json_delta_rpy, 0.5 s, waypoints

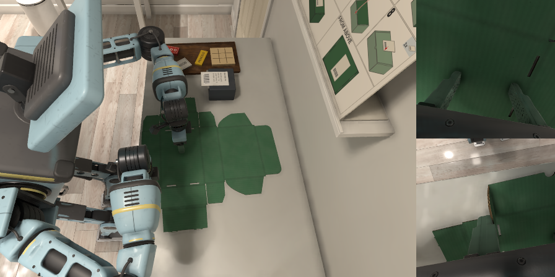R 362 -121 80, 1 0 -100, -3 100 0, 0. L 469 74 15, 1 0 -100, -5 100 0, 76. Base. Camera 507 -408 898, 7 48 -87, 100 -9 3

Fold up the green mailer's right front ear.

{"right": {"position": {"x": 0.1, "y": 45.2, "z": -51.9}, "rotation": {"roll": 5.7, "pitch": 0.4, "yaw": -0.1}}, "left": {"position": {"x": -2.3, "y": -1.3, "z": -16.0}, "rotation": {"roll": -0.1, "pitch": 0.5, "yaw": 0.0}}, "base": {"forward": -0.1, "left": -0.1, "turn_left": 0.0}}
